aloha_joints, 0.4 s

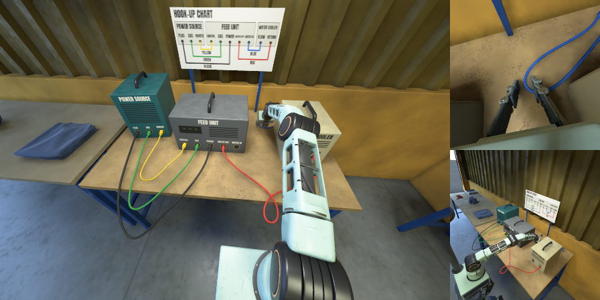R joints 9 74 17 44 -19 26 2, 882 -23 24, 61 3 -79, 5 -100 0, 31. Torso joints 345. Base. Camera -1 143 662, 69 7 -72, 10 -100 0
[0.155, 1.288, 0.292, 0.768, -0.332, 0.454, 0.030, 0.22, 0.345, 0.000, 0.000, 0.000]

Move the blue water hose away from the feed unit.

[0.151, 1.298, 0.291, 0.752, -0.332, 0.468, 0.029, 0.00, 0.345, 0.000, 0.000, 0.000]
